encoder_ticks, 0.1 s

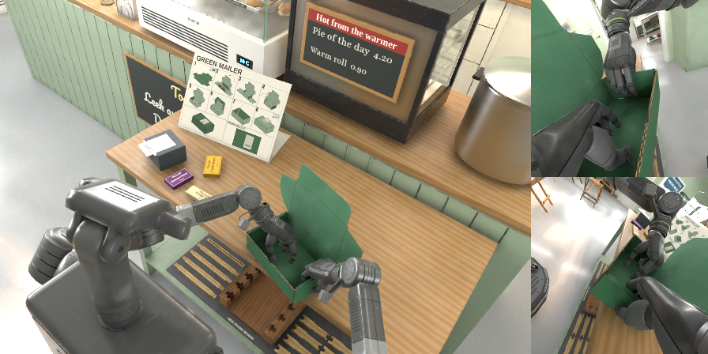R joints 47 33 -48 88 76 -72 -42, 484 -119 833, 0 -1 -100, 21 98 -1, 11, tips 17 55 121, 22 81 125, 4 81 124, -13 80 121, -28 82 110. L joints 48 19 -44 71 78 -68 -36, 515 25 821, -16 -22 -96, -40 91 -14, 22, tips 15 -21 124, 15 -73 125, 6 -44 74, -10 -40 66, -21 -39 60. Torso joints 298. Base. Camera -140 -371 1896, 58 42 -70, 62 -78 5
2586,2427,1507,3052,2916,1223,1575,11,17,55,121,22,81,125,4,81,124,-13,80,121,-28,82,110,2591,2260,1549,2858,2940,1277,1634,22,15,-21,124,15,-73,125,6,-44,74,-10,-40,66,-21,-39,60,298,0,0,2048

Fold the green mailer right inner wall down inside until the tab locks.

2618,2408,1475,3048,2870,1183,1633,0,20,80,107,21,67,123,4,75,124,-13,77,122,-28,82,110,2581,2259,1549,2850,2943,1283,1623,28,14,-15,125,14,-73,125,6,-43,74,-10,-40,66,-21,-39,59,297,0,0,2048
